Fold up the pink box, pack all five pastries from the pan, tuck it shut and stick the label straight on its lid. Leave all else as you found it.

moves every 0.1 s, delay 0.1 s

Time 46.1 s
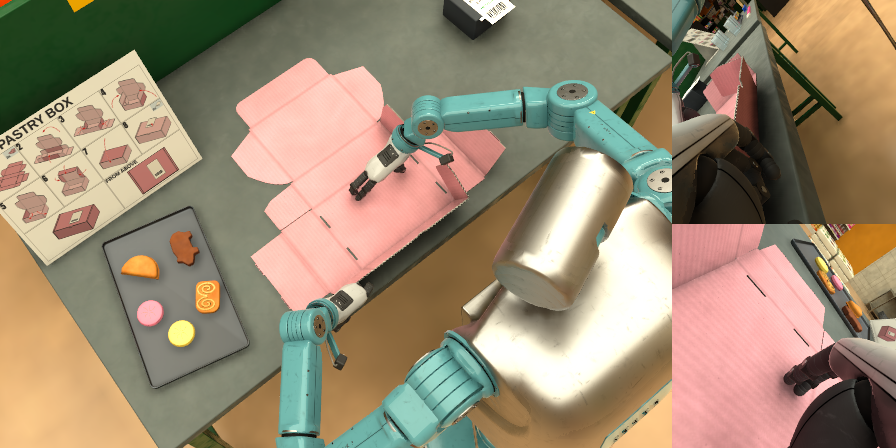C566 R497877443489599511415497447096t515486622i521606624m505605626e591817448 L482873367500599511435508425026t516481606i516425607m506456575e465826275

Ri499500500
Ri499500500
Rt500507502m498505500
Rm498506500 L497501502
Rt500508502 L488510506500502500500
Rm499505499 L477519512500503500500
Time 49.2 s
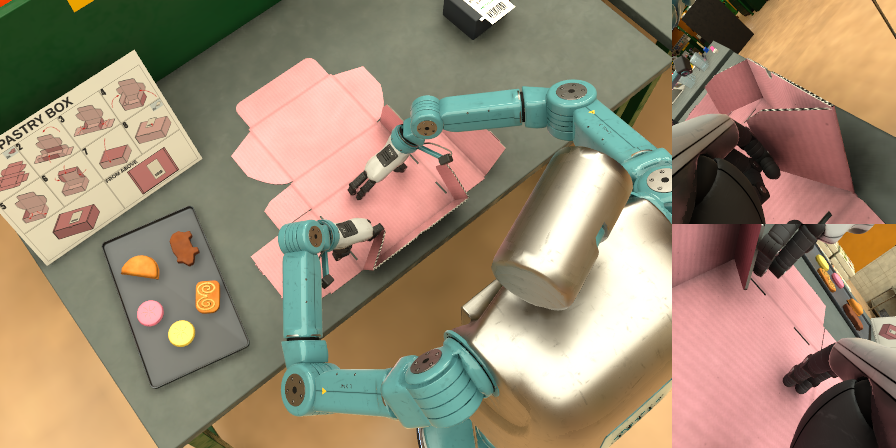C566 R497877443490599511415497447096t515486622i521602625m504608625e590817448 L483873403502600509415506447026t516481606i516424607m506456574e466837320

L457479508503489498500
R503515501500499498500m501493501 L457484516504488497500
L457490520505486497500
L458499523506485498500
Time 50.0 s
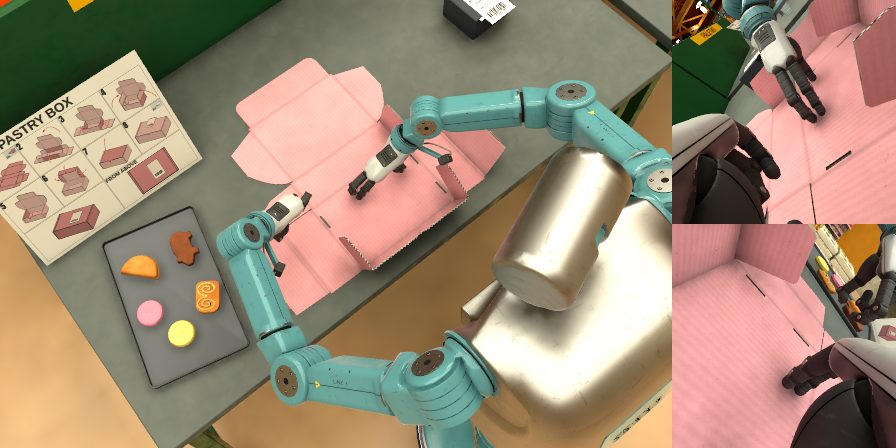C566 R497877443490599511415497447096t515486622i521601626m504606626e590817448 L449868418502597524442520421026t516481606i516424607m506456574e462832325

L477534516504491501500
Ri501494501 L487526509502495501500
L495512504501498501500
Rt500506501
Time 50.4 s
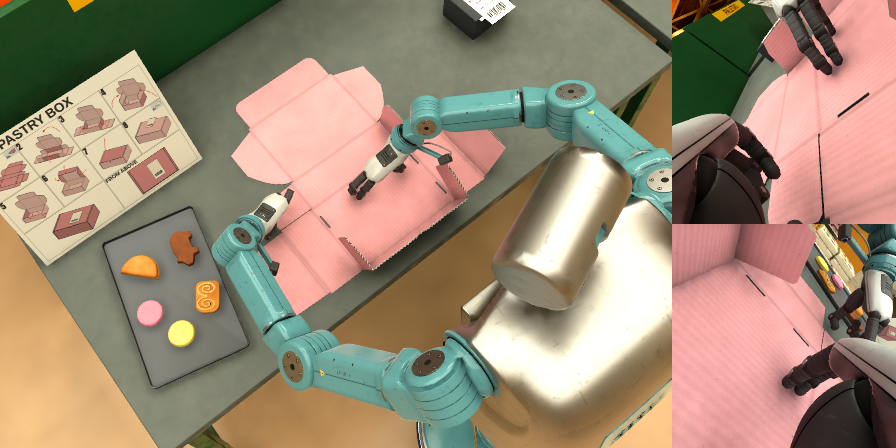C566 R497877443490599511415497447096t515486622i521601625m504606626e590817448 L441878423498596529451524417026t516481606i516424607m506456574e465833332

Ri501493502m501495501
Ri501492502
Rm501495500
Ri500491502
L500502501
hold
Ri501490502m500498501
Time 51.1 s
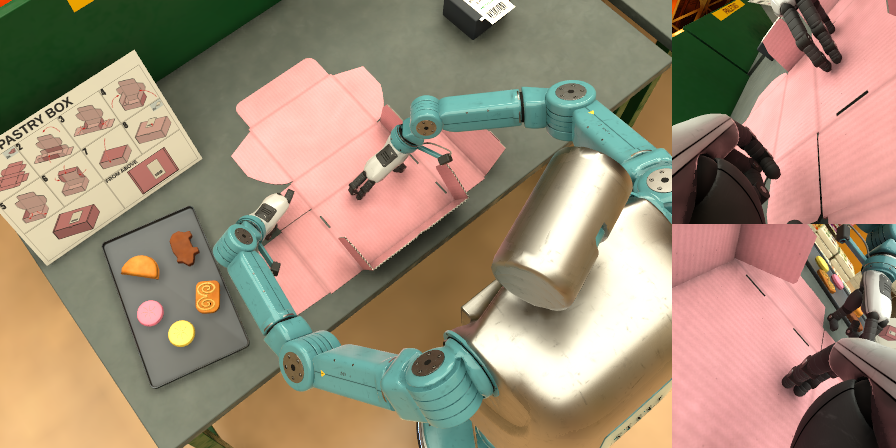C566 R497877443490599511415497447096t515487622i521601625m505604625e590817448 L441878423498596529451524417026t516481606i516424607m506456574e465833332

L499502501
Rm500499501
Ri501489502m500500501
hold
Rm500501500
R504515501m499501500
Rm499502500
Rt501506501
Rm499503500
hold
hold
Rm500502500
hold
Rm501500500
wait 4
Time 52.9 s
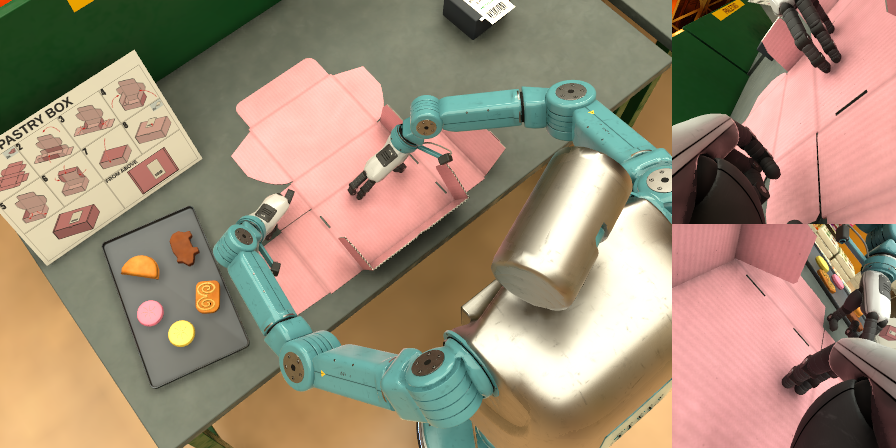C566 R497877443490599511415497447096t515487622i521601625m504606625e590817448 L441878423498596529451524417026t516481606i516424607m506456574e465833332

Rm500499499
hold
Rm500499500
hold
Rt502505501 L500505501
L501510501
Rm500501500 L503510503
L504506506
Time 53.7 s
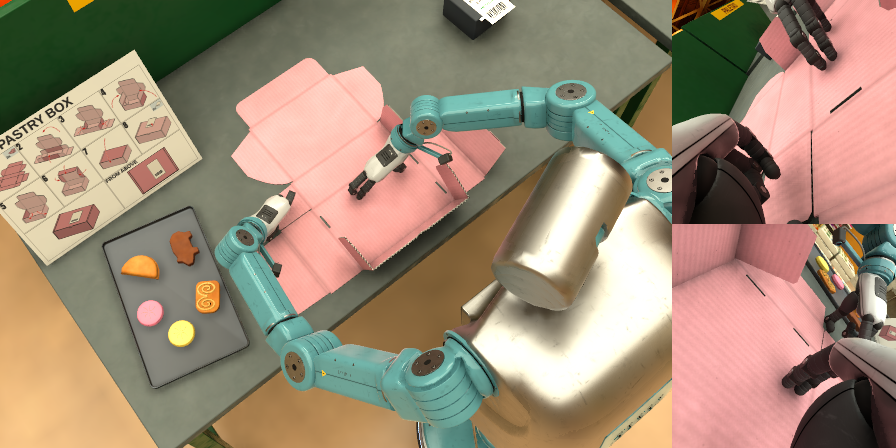C566 R497877443490599511415497447096t515487622i521601625m504606625e590817448 L442880424498596529451524417026t516481606i516424607m506456574e466834332

L505504506
L506504506
Lt501499500
L505504505
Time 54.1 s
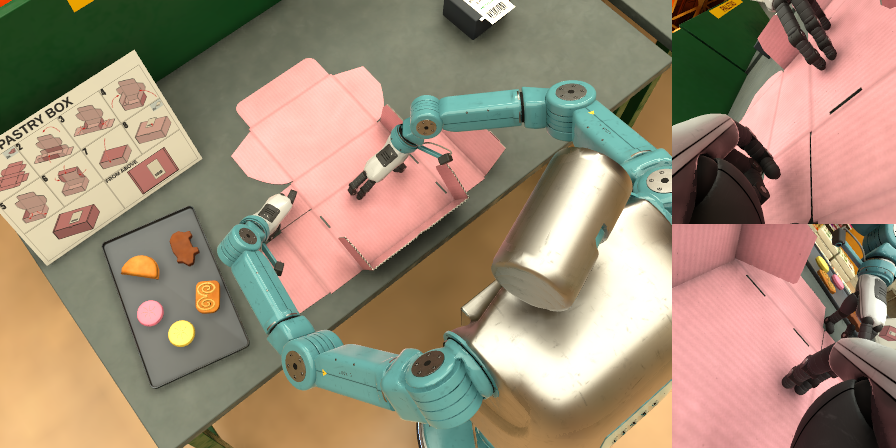C566 R497877443490599511416497447096t515487622i521601625m504607625e590817448 L443880424497596528451523416028t515483607i516424607m506456574e466834332

L505503505t502498500
L504502505
L504500505t503497499
L504497505
L504494505t503496499
L504491505501501498500t504495498
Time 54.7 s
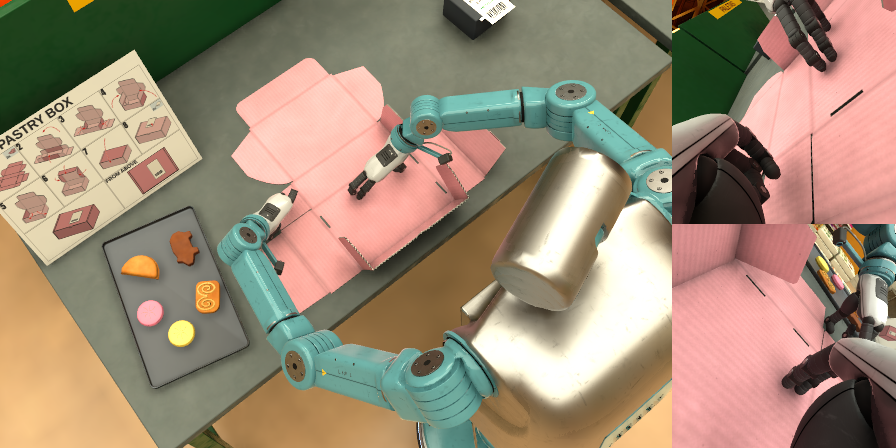C566 R497877443490599511416497447096t515487622i521601625m504607625e590817448 L443880424497596528450523416029t515484608i516424607m506456574e466834332

L505488505
L506486506500501498500t504494497
L509484508500502498500
L511483509500502498500
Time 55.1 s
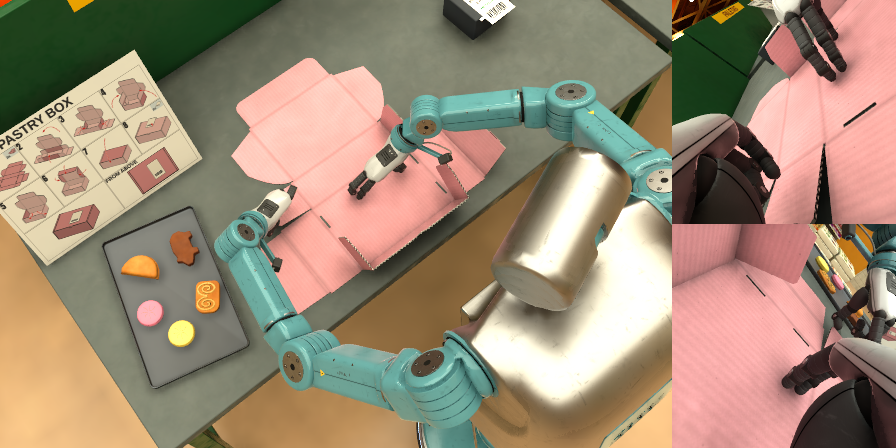C566 R497877443490599511416497447096t515487622i521601625m504607625e590817448 L443874425499596529450524417028t515483607i516424607m506456574e465832332

Ri501490502 L514483511500502498500
Ri501490502 L510482510500502499500t499501501
L512482511501503498500t498503501
L514484512t498503501
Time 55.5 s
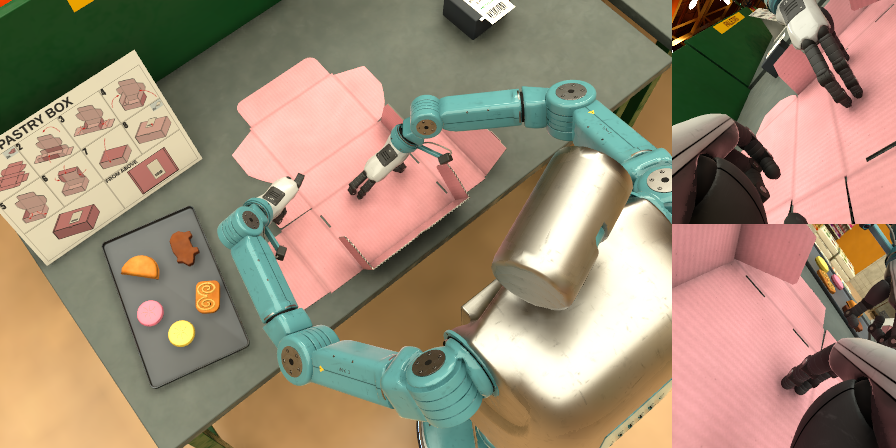C566 R497877443490599511415497447096t515488622i521600626m504607625e590817448 L449866429502596529447525419024t518479605i516424607m506456574e464830335

L515491513500502498500
L515500514500503498500
L519505517500503498500
L524508520500504498500
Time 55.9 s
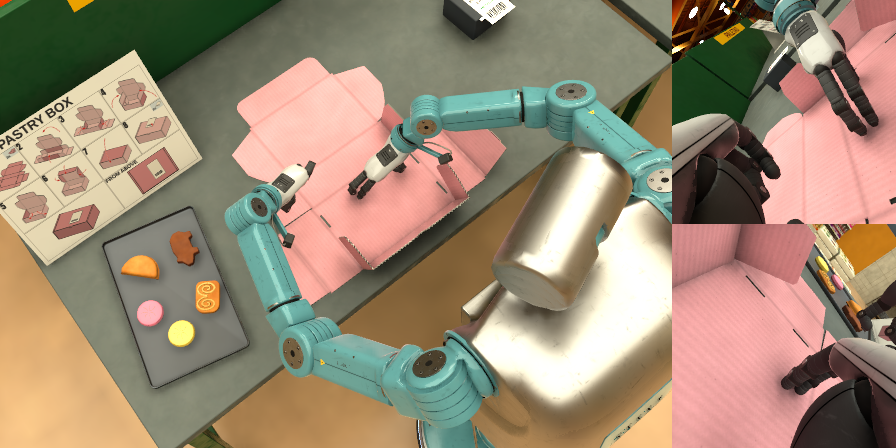C566 R497877443490599511416497447096t515488622i521599626m504607625e590817448 L455862433505596529445527421026t517481606i516424607m506456574e465830338

L526509522500504497500
L526510522500504497500
L524513520
L520516518
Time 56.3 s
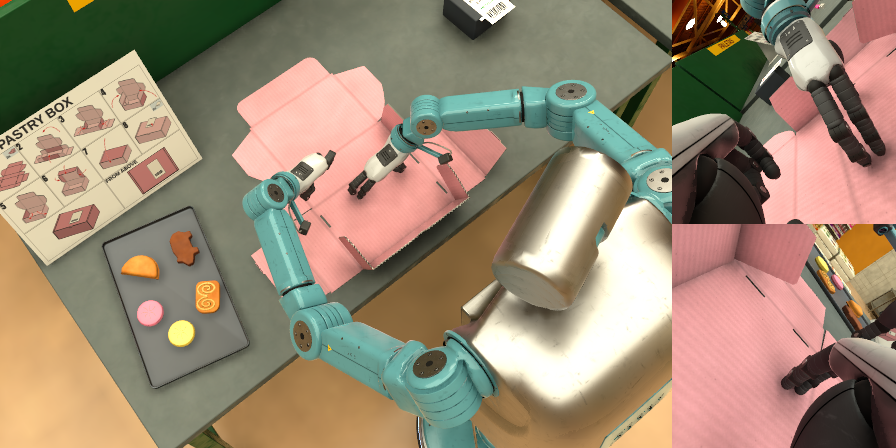C566 R497877443490599511416497447096t515488622i521599626m504607625e590817448 L466865441510595529442529424026t517481606i516424607m506456574e470830346

L515518514
L511518510
L507517507
L504514505
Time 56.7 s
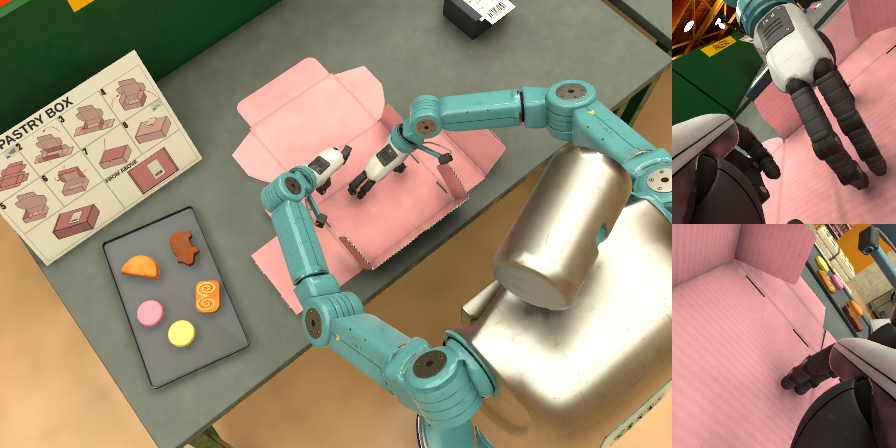C566 R497877443490599511416497447096t515488622i521599626m504607625e590817448 L474872447511595529441529425026t517481606i516424607m506456574e475831350

L502509504
hold
hold
hold
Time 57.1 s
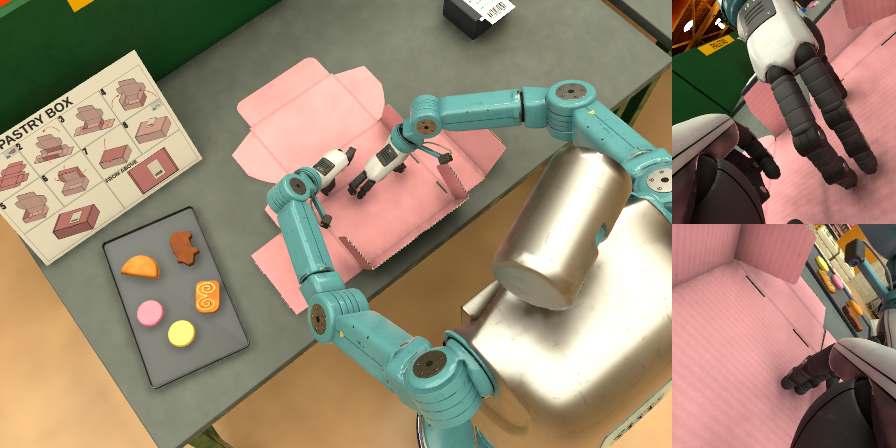C566 R497877443490599511416497447096t515488622i521599626m504607625e590817448 L475876448511595529441529425026t517481606i516424607m506456574e477832352

L495495499
L488484498
L483476494
L482472489
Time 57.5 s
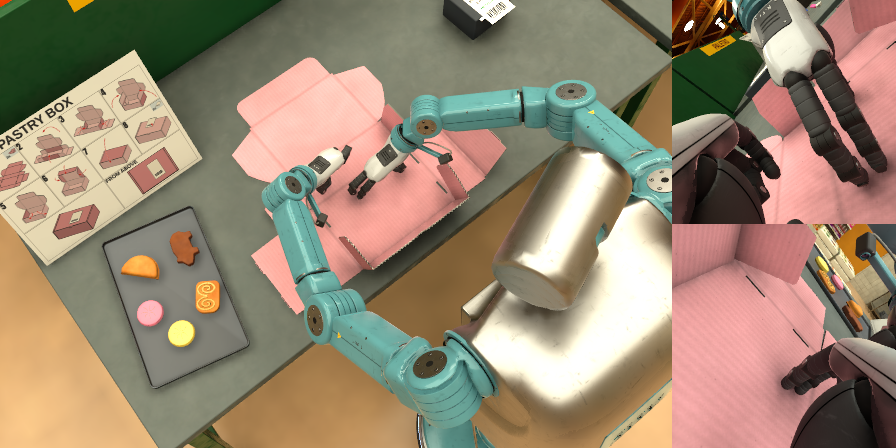C566 R497877443490599511416497447096t515488622i521599626m504607625e590817448 L471869447510595529441529425026t517481606i516424607m506456574e474830351

L481476484
L480481484500499500500
L479485484
L479486484500499501500
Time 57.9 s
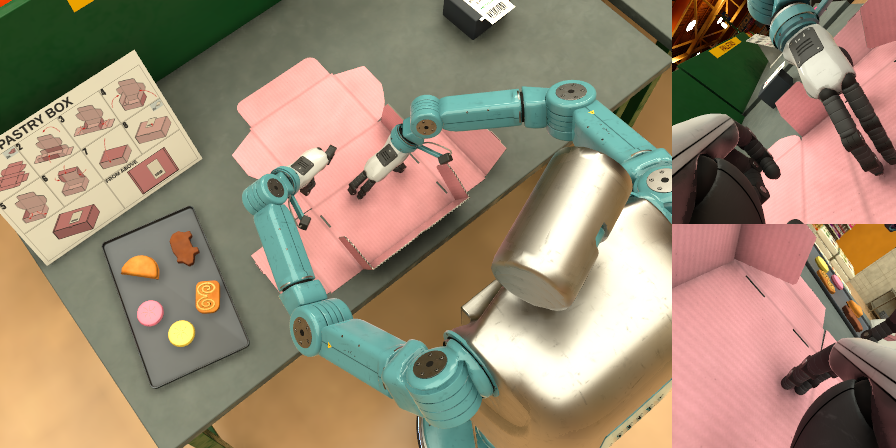C566 R497877443490599511416497447096t515488622i521599626m504607625e590817448 L464861441510595529442529424026t517481606i516424607m506456574e470829346

L484490488e489495488
L492497495499499500500
hold
hold
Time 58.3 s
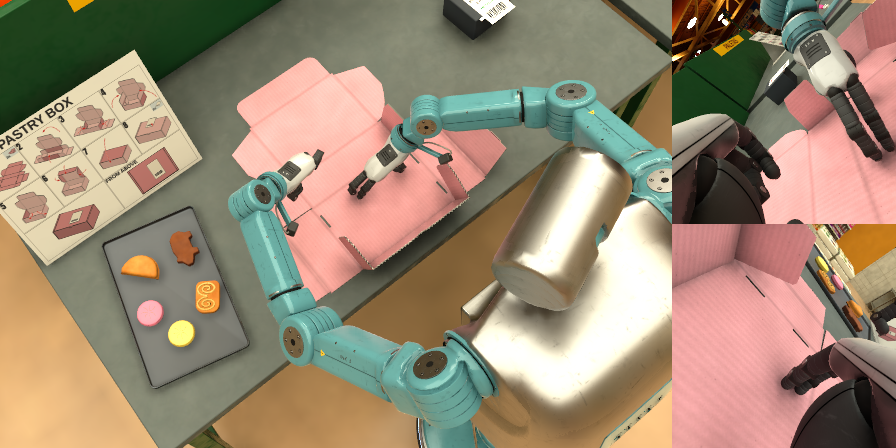C566 R497877443490599511416497447096t515488622i521599626m504607625e590817448 L459857436509595529443528423026t517481606i516424607m506456574e465827342

hold
hold
hold
hold
L499501501
Ri502491502
hold
hold
hold
hold
hold
Ri501491502
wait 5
Ri501492501
hold
hold
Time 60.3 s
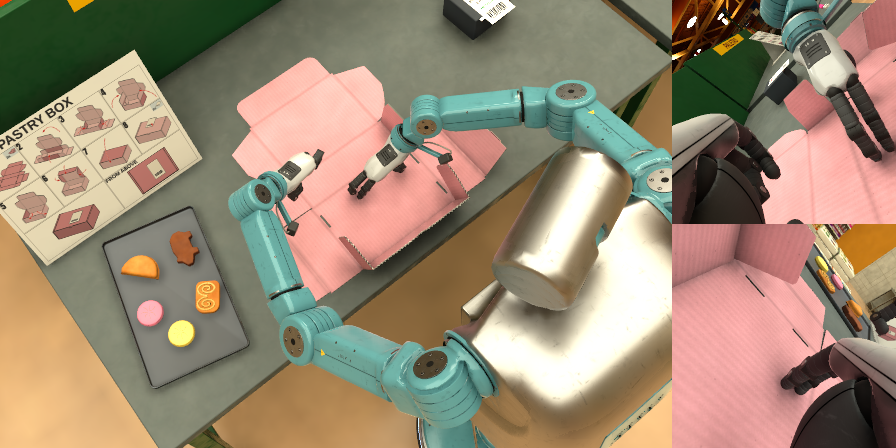C566 R497877443490599511415497447096t515488622i521599626m504607625e590817448 L459857436509595529443528423026t517481606i516424607m506456574e465827342

Rt501505501 L486513491500497502500
Ri501490502 L473524481500495503500
Ri501491502 L466530476500494504500
Ri501490502 L468530478499494504500
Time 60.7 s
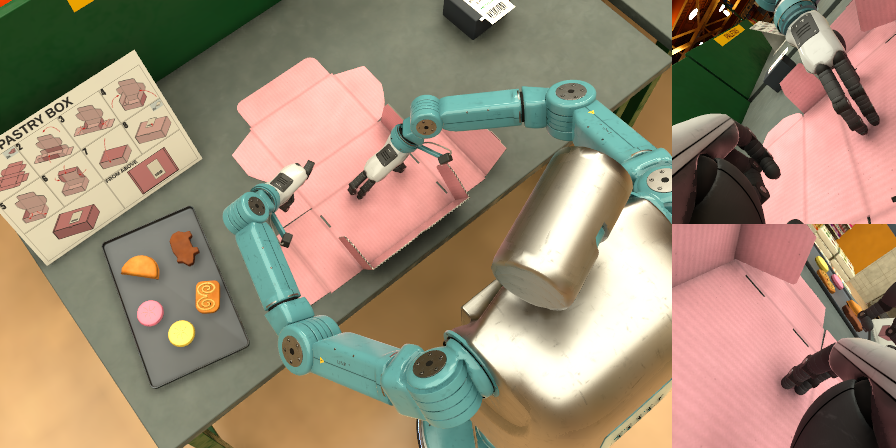C566 R497877443490599511415497447096t515488622i521600626m504607625e590817448 L452863431504595529445527421026t517481606i516424607m506456574e465829338

L474535482499494503500
L481539488500496502500
L490532494
L498520500500499501500
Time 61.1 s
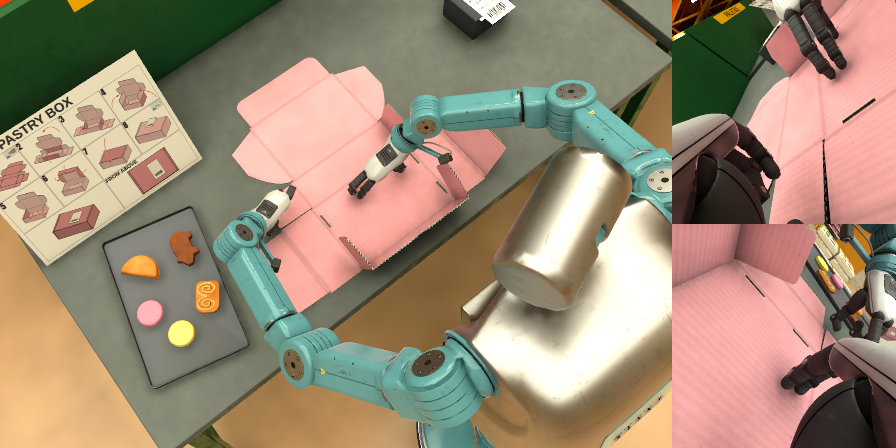C566 R497877443490599511415497447096t515488622i521599626m504607625e590817448 L442878424499596529450525417026t517481606i516424607m506456574e465832333

Ri500490502 L503509504
L506504506
L506504506
Ri501491502 L505504505t501500500
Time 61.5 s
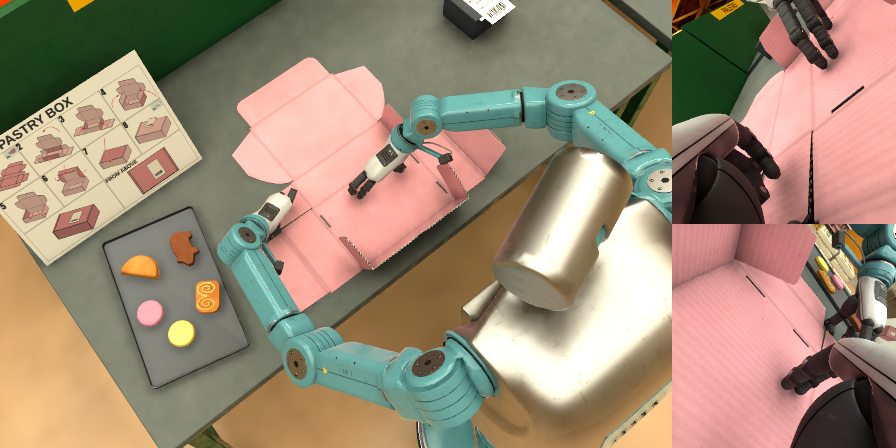C566 R497877443490599511416497447096t515488622i520599626m504607625e590817448 L443880425497596529450524416027t515482606i516424607m506456574e466833333

L505504505t502500500
hold
L504502504t503499500
L504501504500501499500t503498500
L504498504
